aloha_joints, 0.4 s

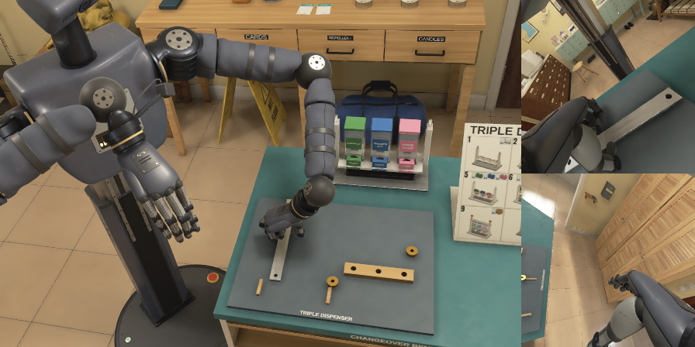R joints 111 30 -79 112 -101 98 -100, 484 -58 445, 0 0 -100, 100 0 0, 96, tips 15 -12 123, 21 106 124, 4 106 125, -13 107 122, -28 104 102. L joints 67 52 -99 92 112 -72 -110, 386 235 27, 0 0 -100, 78 63 0, 23, tips 16 -21 107, 17 -73 107, 6 -43 75, -10 -40 66, -21 -39 59. Torso joints 834. Base. Camera 1115 -274 1123, -60 39 -70, 63 77 -12
[1.167, 0.905, -1.735, 1.611, 1.956, -1.259, -1.928, 0.24, 0.016, -0.021, 0.107, 0.017, -0.073, 0.107, 0.006, -0.043, 0.075, -0.010, -0.040, 0.066, -0.021, -0.039, 0.059, 1.943, 0.523, -1.377, 1.954, -1.770, 1.708, -1.747, 1.00, 0.015, -0.012, 0.123, 0.021, 0.106, 0.124, 0.004, 0.106, 0.125, -0.013, 0.107, 0.122, -0.028, 0.104, 0.102, 0.834, 0.000, 0.000, 0.000]

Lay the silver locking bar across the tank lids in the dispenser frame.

[1.127, 0.882, -1.736, 1.565, 1.945, -1.237, -1.959, 0.23, 0.016, -0.021, 0.106, 0.017, -0.073, 0.107, 0.006, -0.043, 0.075, -0.010, -0.040, 0.066, -0.021, -0.039, 0.059, 1.943, 0.523, -1.377, 1.955, -1.770, 1.708, -1.747, 1.00, 0.015, -0.012, 0.123, 0.021, 0.106, 0.124, 0.004, 0.106, 0.125, -0.013, 0.107, 0.122, -0.028, 0.104, 0.102, 0.834, 0.000, 0.000, 0.000]
